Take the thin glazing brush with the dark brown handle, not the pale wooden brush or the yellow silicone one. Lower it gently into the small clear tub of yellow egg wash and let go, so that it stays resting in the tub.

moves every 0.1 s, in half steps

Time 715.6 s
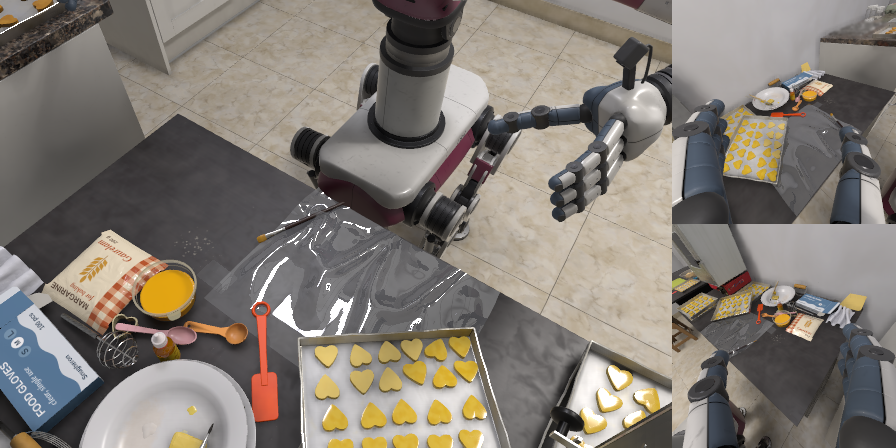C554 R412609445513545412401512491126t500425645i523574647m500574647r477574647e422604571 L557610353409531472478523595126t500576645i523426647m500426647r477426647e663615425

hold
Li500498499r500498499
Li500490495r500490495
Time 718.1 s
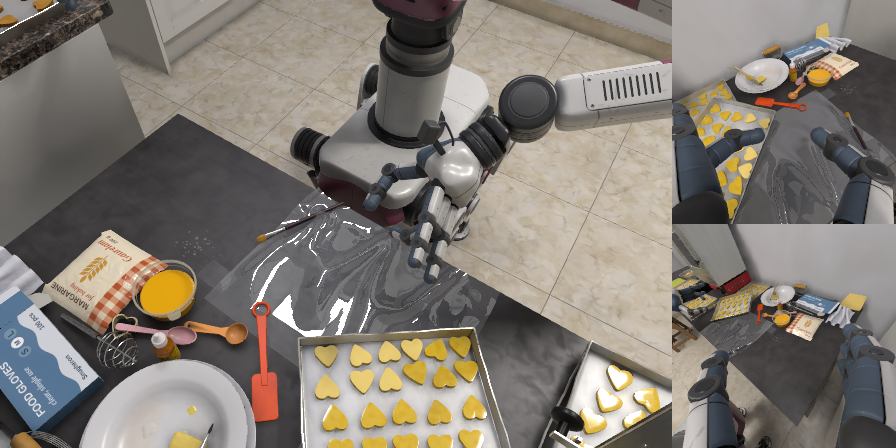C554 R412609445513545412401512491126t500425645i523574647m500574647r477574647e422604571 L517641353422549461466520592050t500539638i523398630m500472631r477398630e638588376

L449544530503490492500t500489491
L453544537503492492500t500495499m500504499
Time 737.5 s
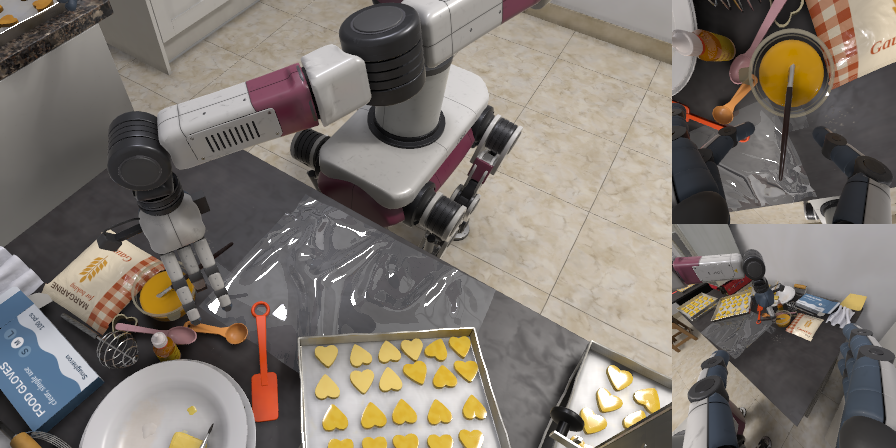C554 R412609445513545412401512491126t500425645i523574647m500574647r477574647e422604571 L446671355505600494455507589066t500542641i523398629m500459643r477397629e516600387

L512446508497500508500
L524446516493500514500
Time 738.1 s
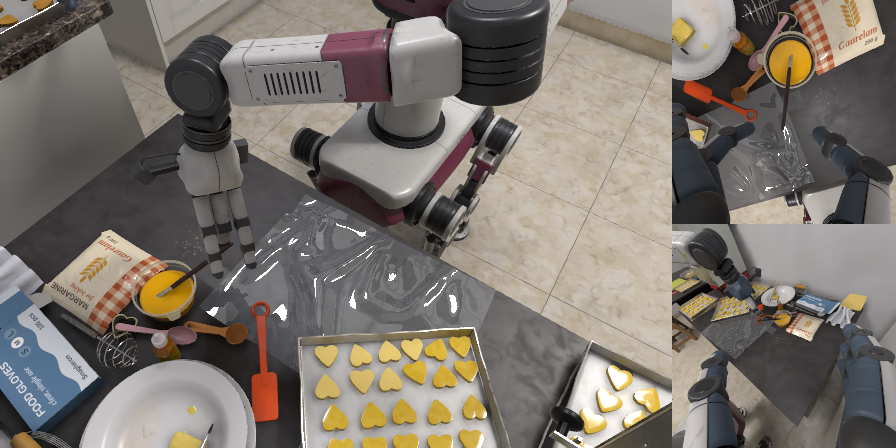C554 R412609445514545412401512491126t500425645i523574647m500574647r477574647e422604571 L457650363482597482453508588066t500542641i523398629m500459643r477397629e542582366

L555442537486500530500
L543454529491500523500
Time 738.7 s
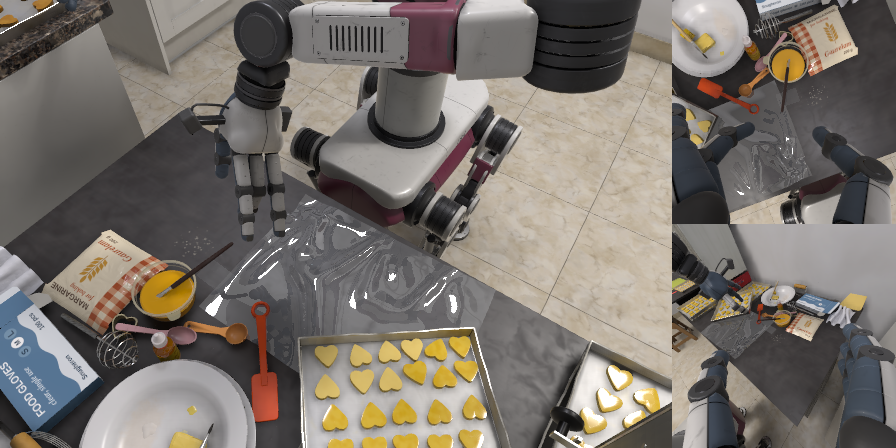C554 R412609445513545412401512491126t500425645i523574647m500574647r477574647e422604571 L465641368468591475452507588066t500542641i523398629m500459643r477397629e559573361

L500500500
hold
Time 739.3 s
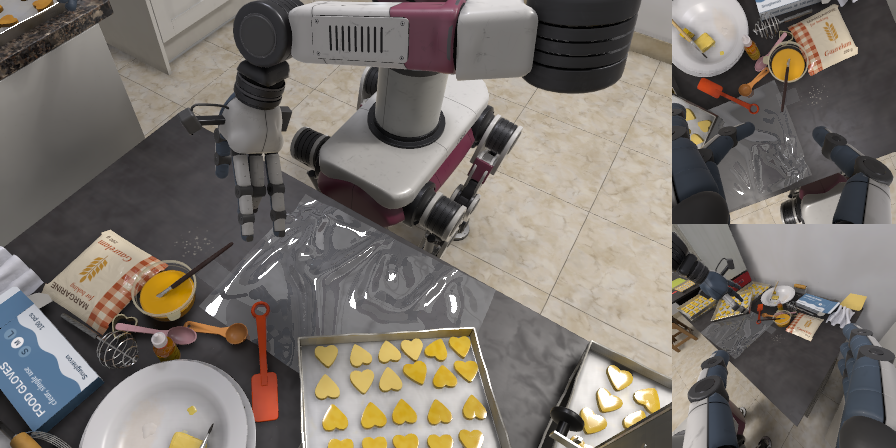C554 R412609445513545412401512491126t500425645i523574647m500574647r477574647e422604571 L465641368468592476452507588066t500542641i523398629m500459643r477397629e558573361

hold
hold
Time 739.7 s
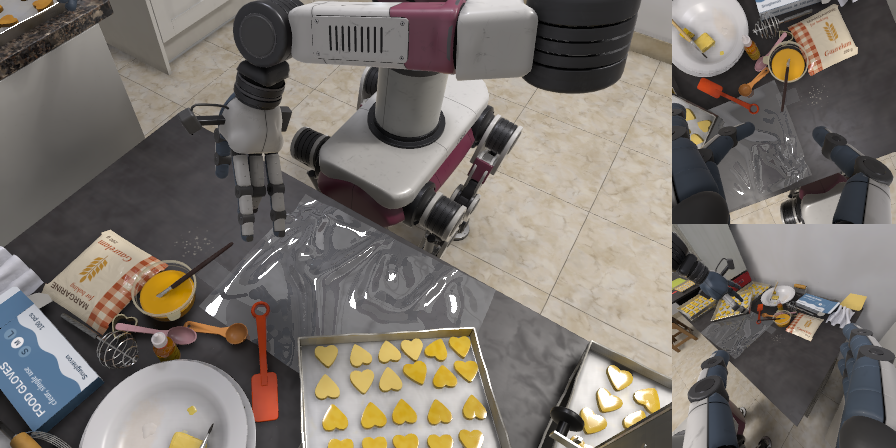C554 R412609445513545412401512491126t500425645i523574647m500574647r477574647e422604571 L465641368468592476452507588066t500542641i523398629m500459643r477397629e558574361

hold
hold
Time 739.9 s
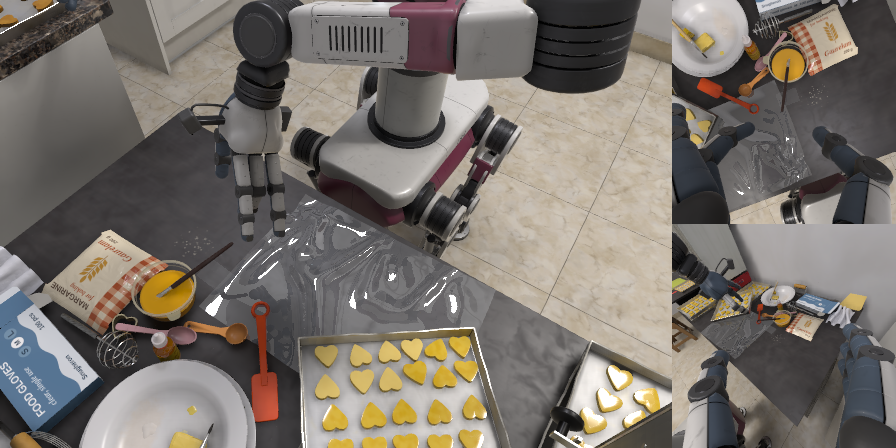C554 R412609445513545412401512491126t500425645i523574647m500574647r477574647e422604571 L465641368468592476452507588066t500542641i523398629m500459643r477397629e558574361

hold
hold
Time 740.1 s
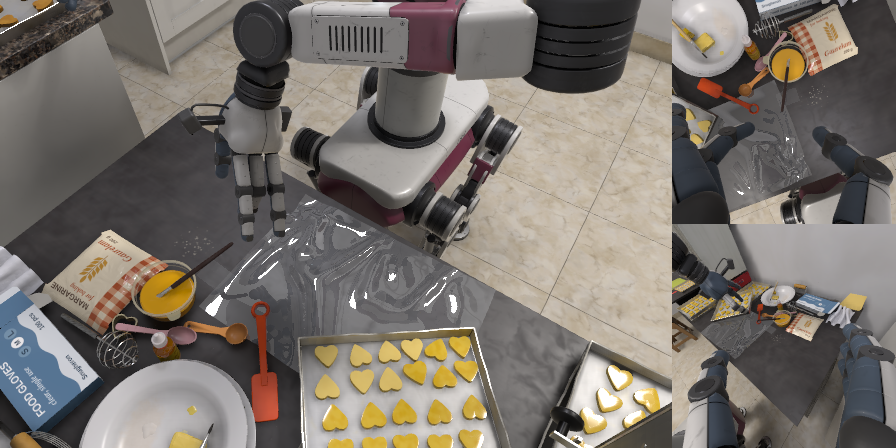C554 R412609445513545412401512491126t500425645i523574647m500574647r477574647e422604571 L465641368468592476452507588066t500542641i523398629m500459643r477397629e558574361

hold
hold
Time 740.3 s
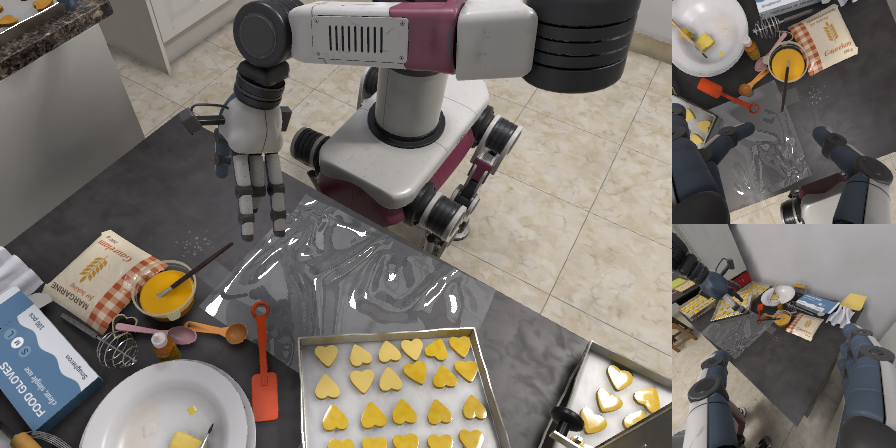C554 R412609445513545412401512491126t500425645i523574647m500574647r477574647e422604571 L465641368468592476452507588066t500542641i523398629m500459643r477397629e558573361

hold
hold
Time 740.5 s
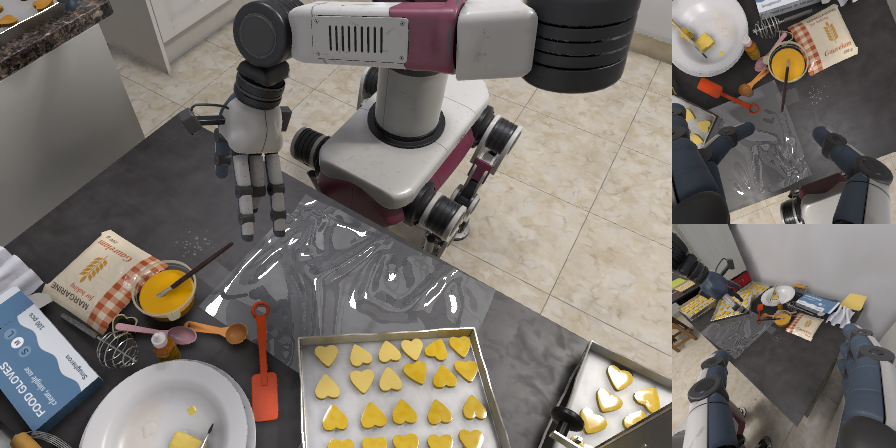C554 R412609445513545412401512491126t500425645i523574647m500574647r477574647e422604571 L465641368468592476452507588066t500542641i523398629m500459643r477397629e558573361

hold
hold
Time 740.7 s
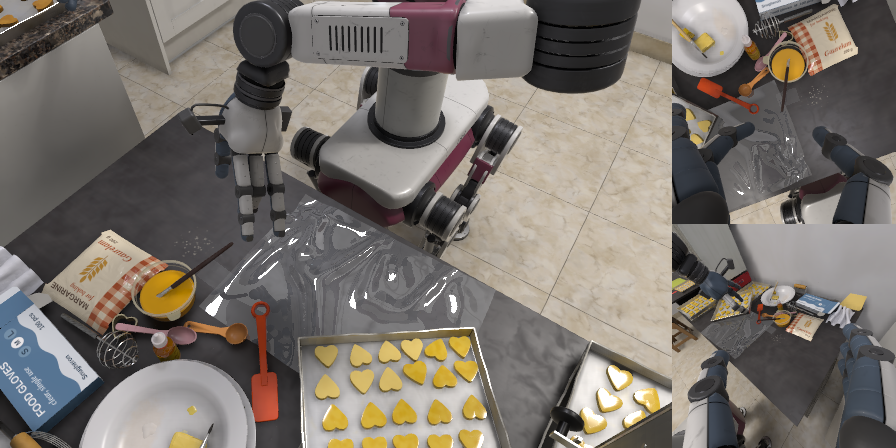C554 R412609445513545412401512491126t500425645i523574647m500574647r477574647e422604571 L465641368468592476452507588066t500542641i523398629m500459643r477397629e558573361

hold
hold
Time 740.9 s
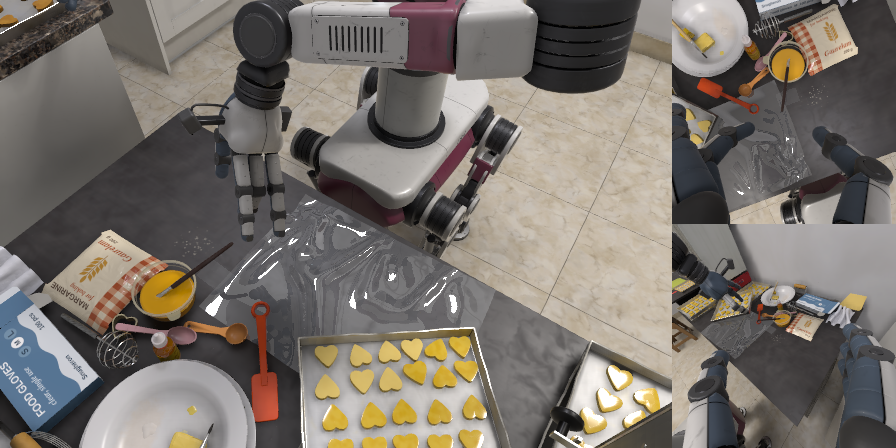C554 R412609445513545412401512491126t500425645i523574647m500574647r477574647e422604571 L465641368468592476452507588066t500542641i523398629m500459643r477397629e558573361

hold
hold
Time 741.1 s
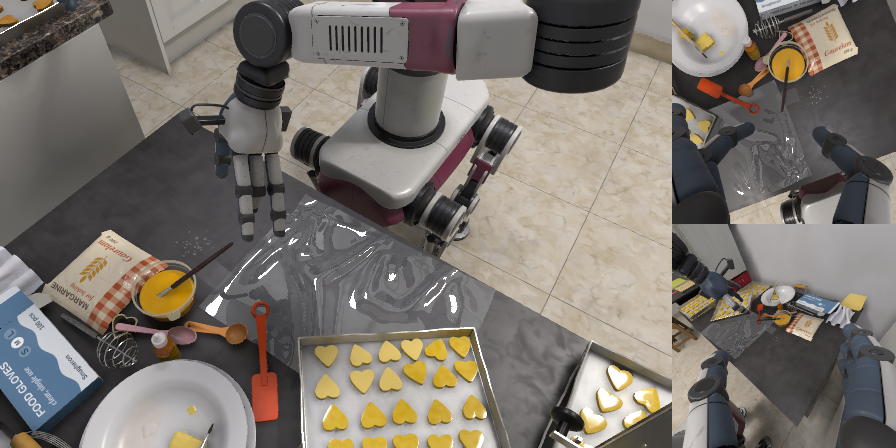C554 R412609445513545412401512491126t500425645i523574647m500574647r477574647e422604571 L465641368468592476452507588066t500542641i523398629m500459643r477397629e558573361

hold
hold
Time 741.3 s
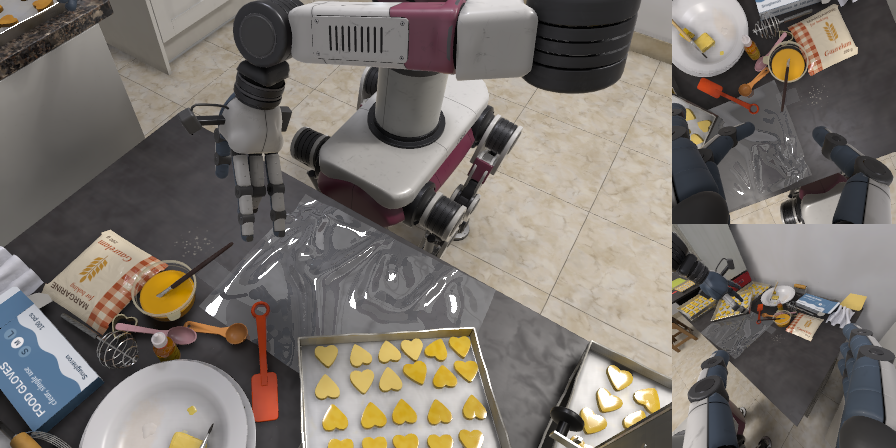C554 R412609445513545412401512491126t500425645i523574647m500574647r477574647e422604571 L465641368468592476452507588066t500542641i523398629m500459643r477397629e558573361

hold
hold
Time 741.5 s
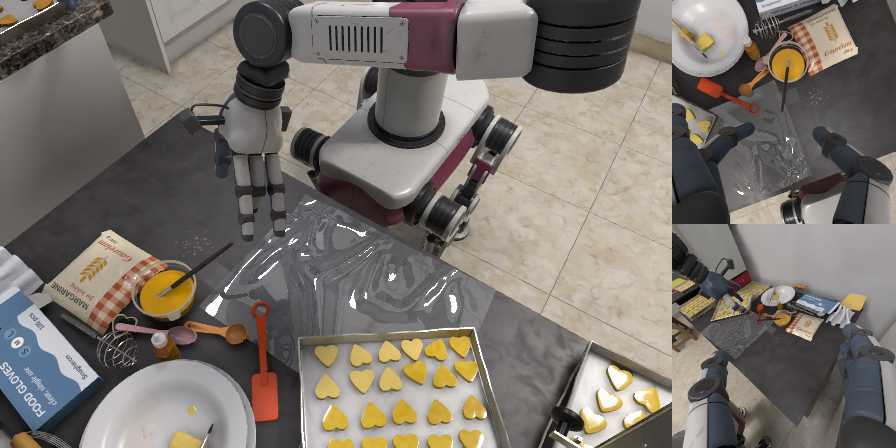C554 R412609445513545412401512491126t500425645i523574647m500574647r477574647e422604571 L465641368468592476452507588066t500542641i523398629m500459643r477397629e558573361

hold
hold
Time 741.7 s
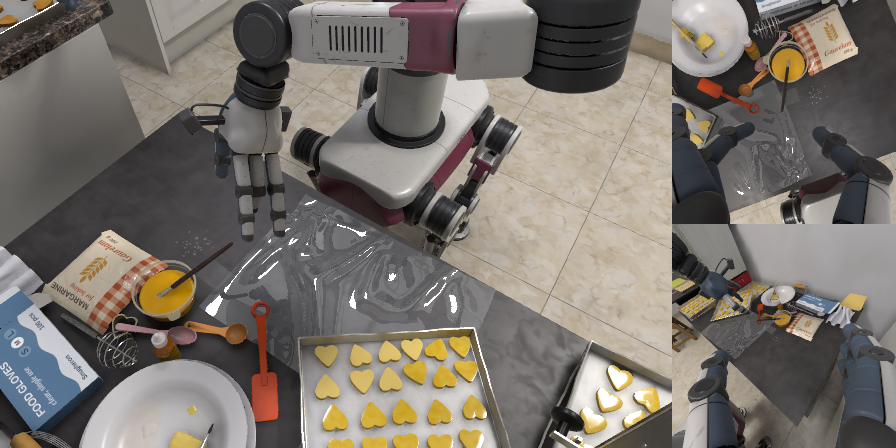C554 R412609445513545412401512491126t500425645i523574647m500574647r477574647e422604571 L465641368468592476452507588066t500542641i523398629m500459643r477397629e558573361

hold
hold
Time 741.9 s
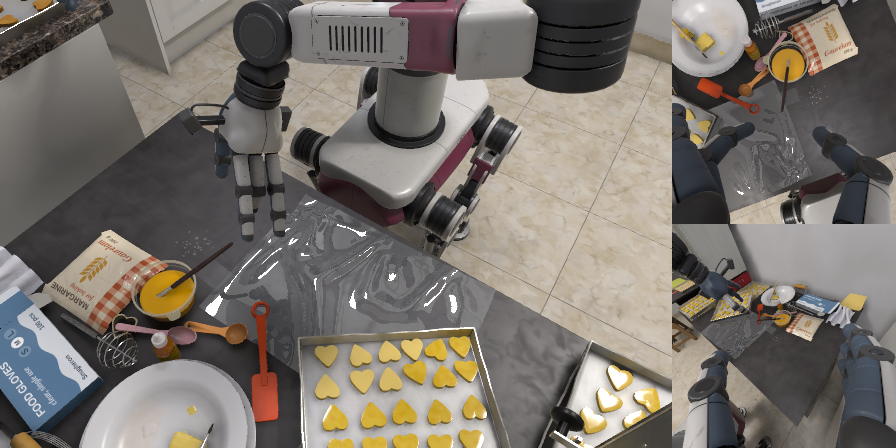C554 R412609445513545412401512491126t500425645i523574647m500574647r477574647e422604571 L465641368468592476452507588066t500542641i523398629m500459643r477397629e558573361

hold
hold
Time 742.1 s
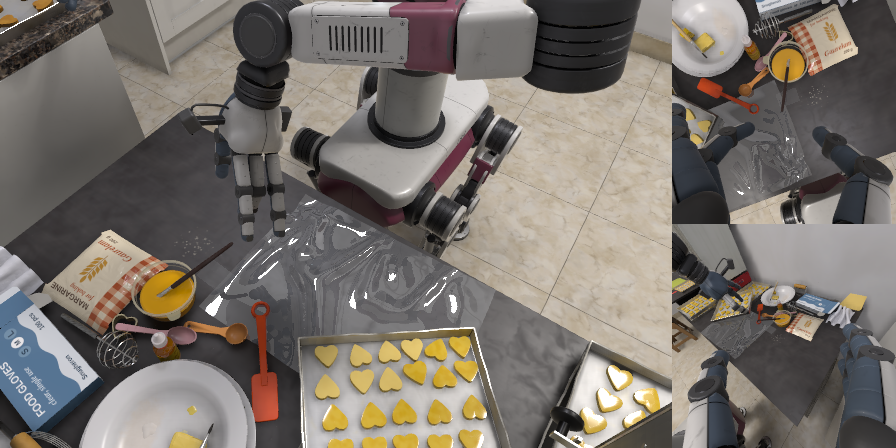C554 R412609445513545412401512491126t500425645i523574647m500574647r477574647e422604571 L465641368468592476452507588066t500542641i523398629m500459643r477397629e558573361

done
